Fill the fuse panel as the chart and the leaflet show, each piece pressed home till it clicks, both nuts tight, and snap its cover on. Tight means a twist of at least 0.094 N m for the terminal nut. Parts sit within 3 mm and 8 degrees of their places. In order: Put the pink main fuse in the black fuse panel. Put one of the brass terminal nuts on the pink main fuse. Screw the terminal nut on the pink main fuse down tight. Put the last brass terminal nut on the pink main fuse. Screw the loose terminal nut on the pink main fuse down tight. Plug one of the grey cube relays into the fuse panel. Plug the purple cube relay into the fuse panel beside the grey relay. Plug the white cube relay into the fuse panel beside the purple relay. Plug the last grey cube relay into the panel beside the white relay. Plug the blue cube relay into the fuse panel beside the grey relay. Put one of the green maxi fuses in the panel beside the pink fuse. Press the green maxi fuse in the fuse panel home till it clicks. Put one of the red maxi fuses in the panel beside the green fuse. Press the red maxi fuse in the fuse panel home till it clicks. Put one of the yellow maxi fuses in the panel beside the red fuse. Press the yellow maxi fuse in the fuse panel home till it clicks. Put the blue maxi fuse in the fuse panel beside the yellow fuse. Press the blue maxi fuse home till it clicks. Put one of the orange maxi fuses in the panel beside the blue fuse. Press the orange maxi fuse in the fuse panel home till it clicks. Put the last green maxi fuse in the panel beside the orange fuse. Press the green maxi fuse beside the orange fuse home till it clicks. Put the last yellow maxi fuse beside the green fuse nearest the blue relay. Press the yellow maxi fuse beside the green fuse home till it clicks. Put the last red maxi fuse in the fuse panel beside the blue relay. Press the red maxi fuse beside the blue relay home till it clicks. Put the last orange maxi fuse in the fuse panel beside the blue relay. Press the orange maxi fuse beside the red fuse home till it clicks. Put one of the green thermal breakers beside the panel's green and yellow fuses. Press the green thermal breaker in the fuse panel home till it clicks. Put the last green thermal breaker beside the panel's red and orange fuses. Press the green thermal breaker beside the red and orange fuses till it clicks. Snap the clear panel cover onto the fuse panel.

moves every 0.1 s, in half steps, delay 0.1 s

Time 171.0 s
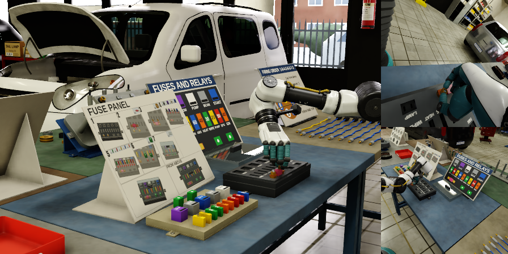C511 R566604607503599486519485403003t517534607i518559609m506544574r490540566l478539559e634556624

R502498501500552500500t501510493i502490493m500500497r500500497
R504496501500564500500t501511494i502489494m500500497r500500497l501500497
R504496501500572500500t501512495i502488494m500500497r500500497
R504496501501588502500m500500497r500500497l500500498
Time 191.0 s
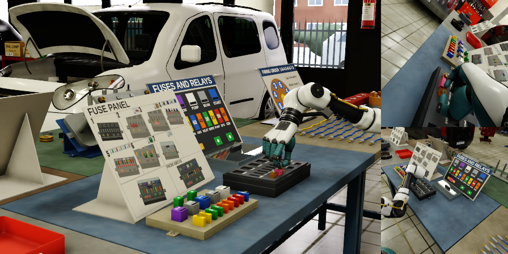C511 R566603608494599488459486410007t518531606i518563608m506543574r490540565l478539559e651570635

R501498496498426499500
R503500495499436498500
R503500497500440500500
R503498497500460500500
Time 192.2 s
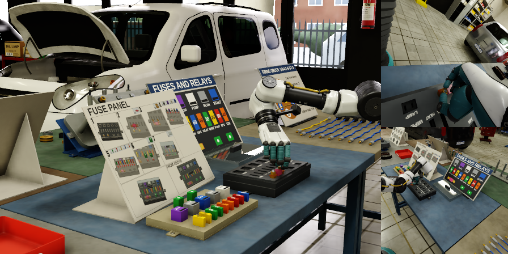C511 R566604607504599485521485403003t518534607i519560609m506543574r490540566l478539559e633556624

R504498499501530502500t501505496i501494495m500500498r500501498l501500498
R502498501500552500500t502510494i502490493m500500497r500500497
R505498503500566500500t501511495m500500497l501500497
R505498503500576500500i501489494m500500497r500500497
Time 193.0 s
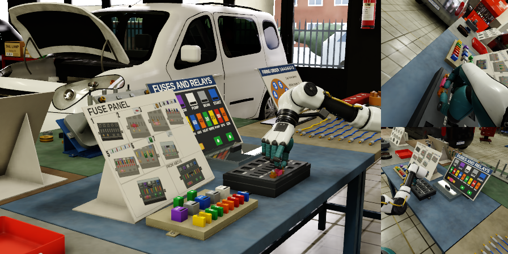C511 R565604607492599489445486418002t518534606i518559608m507544569r490540561l479540555e658575637

R506498498501594502500m500500497r500501497l500501498
R504498499500594500500
R504498499500594500500m500500497r500501498l500501498
R506498498500592500500
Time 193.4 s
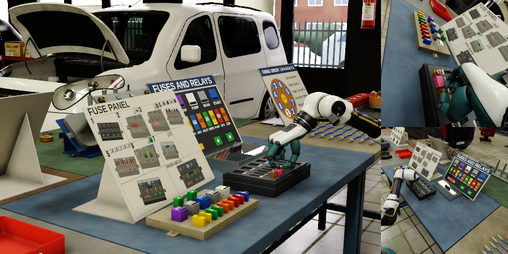C511 R566604608486599495406485470002t518534606i518560608m507544565r490541557l478541552e670585625

R506498498502594499500
R504498499502598499500t500510495m500501499r500502499
R504498499502606499500
R503498497502614499500
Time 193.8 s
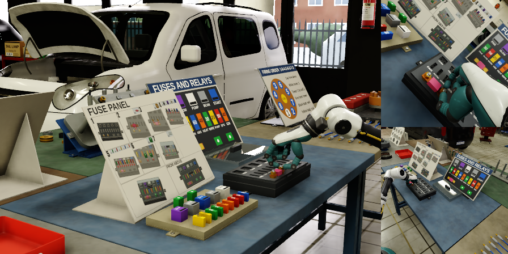C511 R566604608487599505411486542002t519534605i518559608m507544563r490542556l478542551e668587598

R503498497502618499500
R503498497502594499500
R504498499504550499500
R502496499502516499500
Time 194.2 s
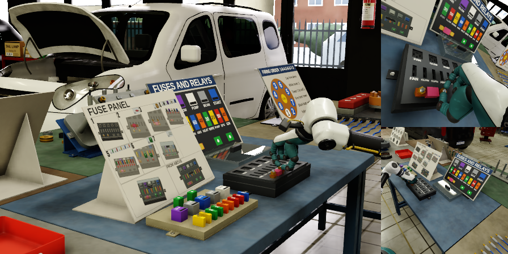C511 R567604608494599513460485590002t518534605i518559608m507545563r490543556l478542551e657579588

hold
Rt500508496i502491495
Rt500505497i501495497
R501496498500498500500t500502499i500498499
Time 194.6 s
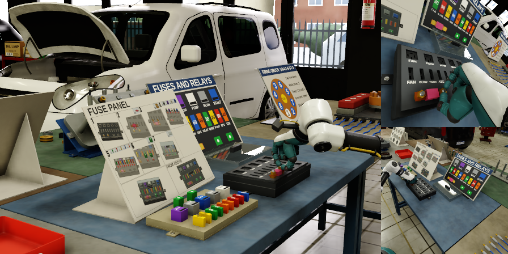C511 R567604608494599514462485591002t518534606i519558607m507545563r490543556l478542551e657578588

R501494498500488500500t500499500i500501500
R502492499500450500500t500497500i500503500
R502490501500408500500
R504490501500390500500i499503500m500499503r500498502l500499501
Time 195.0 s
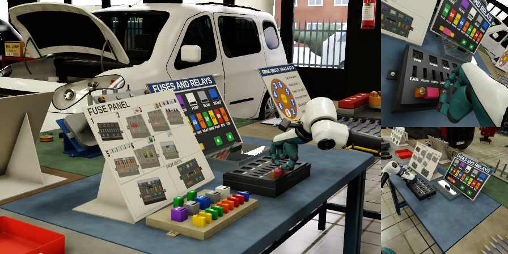C511 R566604608491599511435486574006t518532606i518561607m507545563r490543556l478542551e663583591

R502492501501388502500m500499507r500499504l501497503
R500494500501394502500m500498507r500497505l501498505
R500496500501400502500t500500501m500500506r500499506
R499496498498406501500m500500505l500500502
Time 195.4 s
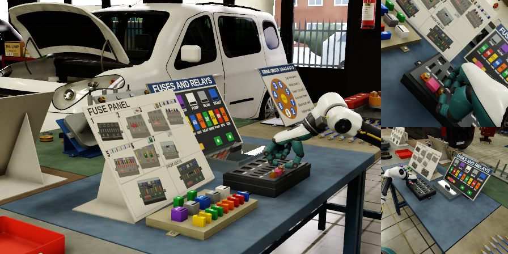C511 R566603608485599503402485511006t518531606i518563608m507543570r490540562l479539556e671588610

R499496498498408501500r500501503l500500502
R499494498498406501500r500500502
R501496498498406501500r500500502l500500502
R501496498498406499500
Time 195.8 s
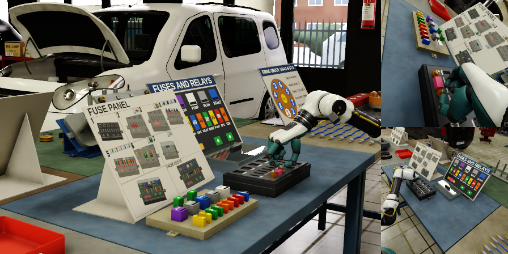C511 R566603608487599493415485449006t518531607i518563608m507543574r490540565l478539558e667582632

R500496500499402498500l500500502
R499494498498400499500
R499494498498398501500
R499496498498408501500
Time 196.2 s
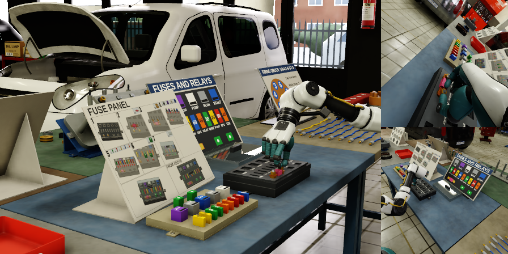C511 R566603607495599487467486407006t518531607i518563608m507543574r490540566l478539560e652571636

R501498498498424499500
R503500497499436498500
R503502497500442500500
R503498497500460500500
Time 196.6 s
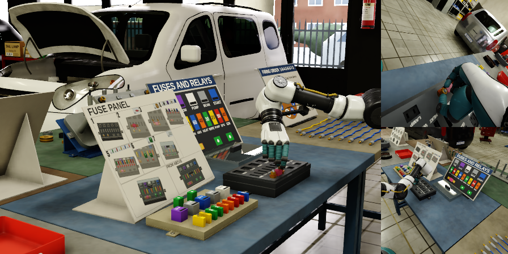C511 R566604607502599485514485402006t518531607i518563608m507543574r490540566l478539560e636558626

R505496496500482500500
hold
hold
hold
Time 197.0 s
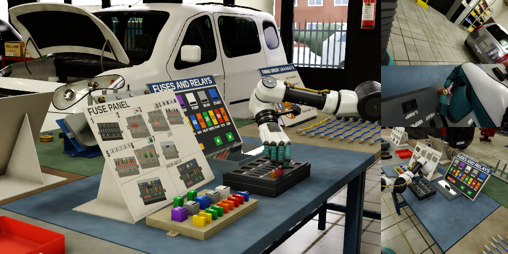C511 R566604607503599485522485404006t518531607i518563608m507543574r490540566l478539560e633556623

R501496498502502499500t500505500i501495500
R501496498502504499500
R501496498500504500500i501495500
R504496499500508500500t500500499i500499499
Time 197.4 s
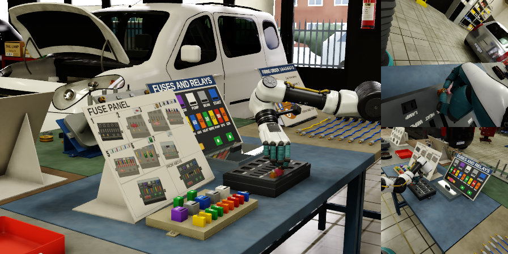C511 R566604607503599486520485403002t518534607i519559608m507543574r490540566l478539560e633556624

R504498499500530500500t500505496i501494496m500501498r500500498l501500498
R502498501501554502500t501509494i502490494m500500497r500500497
R505498503501566502500t501511494i502489494m500500497l501501497
R505498503500576500500m500500497r500500497
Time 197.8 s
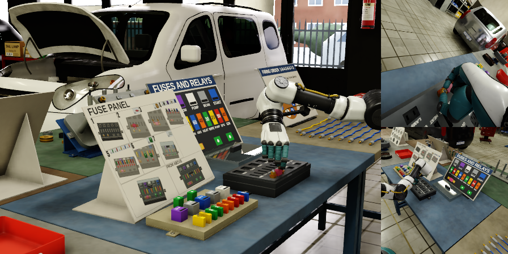C511 R565604607499599486496486401002t518534606i519559607m507543571r490540563l479539558e640563629

R504498501500592500500m500500497r500500497l501500498
R506498500500602500500m500500497r500500497l500500498
R506498500499602502500m500500497r500500497l500500498
R506498498499598502500
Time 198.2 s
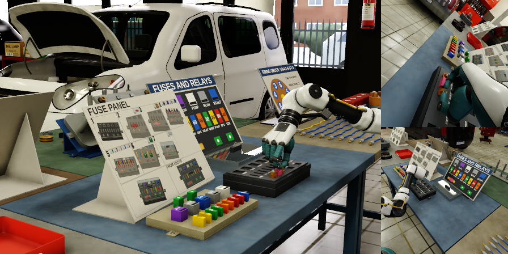C511 R565604607491599489438486423002t518534606i519559608m507543567r490540560l479540555e658575637

R506498498500596500500m500500497r500501497l500501498
R506498498500594500500
R506498498501592502500
R506498498502592501500i502488493m500501498r499501499l500501498
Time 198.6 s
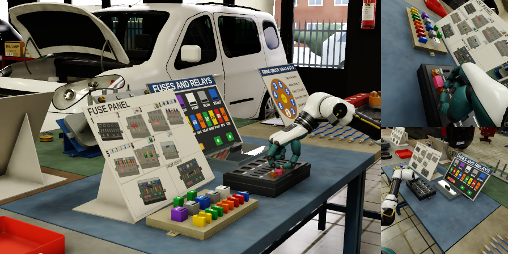C511 R566604608485599497402485486002t518535606i518560608m507543564r491541557l479541553e671587620

R504498499502594499500
R504498499502600499500
R503500497502606499500m500501500r500501499
R503500495502612499500
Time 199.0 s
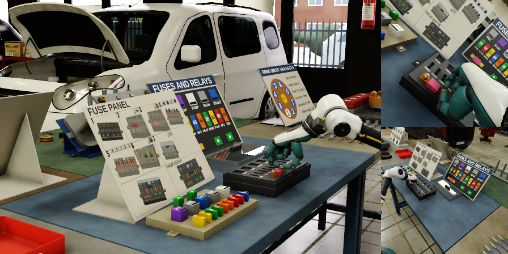C511 R566604608487599507415485551002t519535605i518559608m507545563r490542556l478542551e668586598

R503500495502618499500
R503498497502596499500
R501498498502550499500
hold
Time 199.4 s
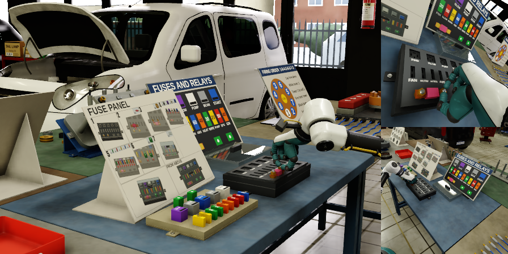C511 R567604608494599514461485591002t518535605i518559608m507545563r490543556l478542551e657579588

hold
R502496499500498500500t501507497i502492495
R502494499500488500500t500503499i500497498
R502492499500450500500t500499500i500501500
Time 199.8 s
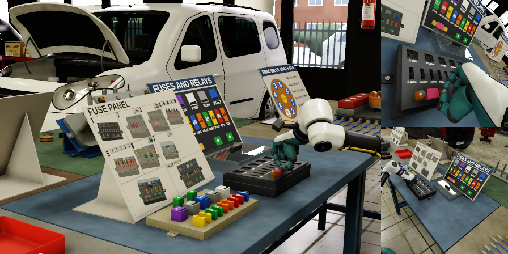C511 R567604608494599513459485590002t518535605i518559608m507545563r490543556l478542551e657579588

R502488499500410500500t500497500i500503500
R502488501500388500500t500497500
R501490502501388502500t500498500i500503500m500499503r500499502l500499502
R501494502501396502500m500498507r500499504l500499503
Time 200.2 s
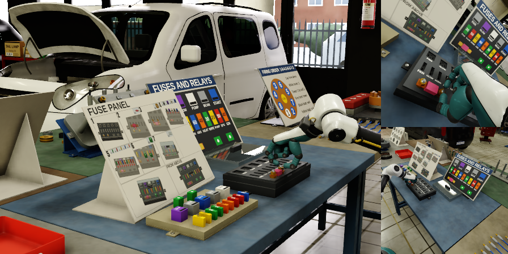C511 R566603608487599507411486543006t518532605i518562608m507545564r490542556l478541551e669587599

R500496500501402502500t500500501m500498507r500497505l501497504
R499496498500406500500m500500506r500499506l501499505
R501496496498408501500m500500505
R501496498498408501500r500501503l500500503
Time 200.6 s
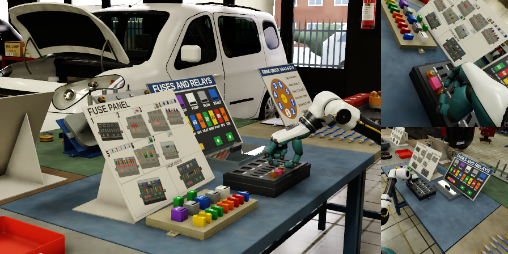C511 R566603608486599498403486479006t518532606i518563608m507543572r490540563l479539557e670586621

R502496499498406501500r500500502
R500494500498404499500r500500502l500500502
R499496498498404499500
R498494499498400499500r500500501
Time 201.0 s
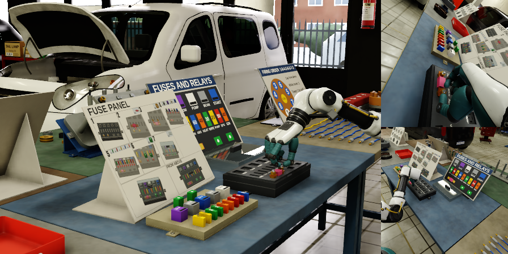C511 R566603608490599490437486424006t518532606i518563608m507543574r490541566l478539559e661576637

R498496499499398498500
R499496496498410499500
R503498495498424499500
R503500497500434500500
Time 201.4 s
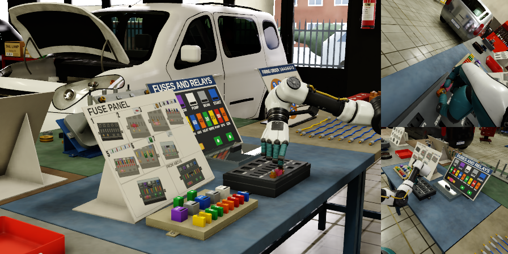C511 R565604607499599485493485401006t518532606i518563608m507543574r490540566l478539560e643565631

R503502497500440500500
R503500497500460500500
hold
hold
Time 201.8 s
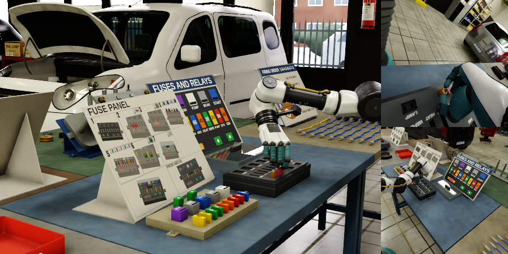C511 R565605607503599485522485404006t518532606i518563608m507543574r490540566l478539560e633555623

hold
hold
Rt500505500i500496500
R503496497500502500500i500495500
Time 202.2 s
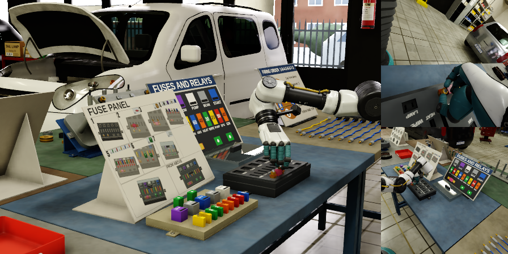C511 R566605607503599486522485403005t518533606i518562608m507543574r490540566l478539560e633555623

R503494497500504500500i500495500
R504496499500510500500t500500499i500499499
R504498499500530500500t500505496i501495496m500500498r500500498l501500498
R502498501500552500500t501510494i502490494m500500497r500500497
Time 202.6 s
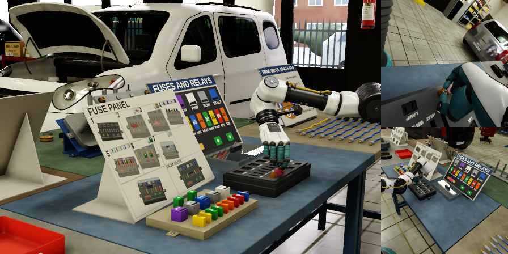C511 R565604607502599485512485402002t517534606i518559607m507543573r490540566l479539559e636559626

R504496501500566500500t501512493i502489494m500500497r500500497l501500497
R504496501500578500500t502511494m500500497r500500497
R504498501500592500500m500500497r500500497l500500498
R506498500501600502500m500500497r500500497l500500498
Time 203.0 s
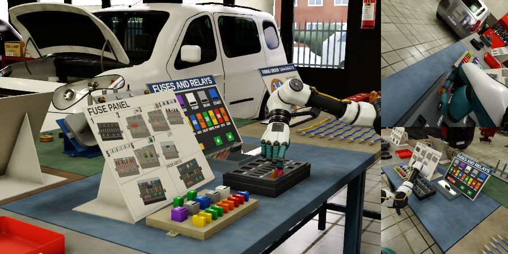C511 R565604607495599487460486409002t518534606i518559607m507543569r490540562l479539556e653572636

R506498500501602502500m500500497r500500497l500500498
R506498498499598502500
R506498498498596501500m500500497r500501497l500501498
R505498496500594500500
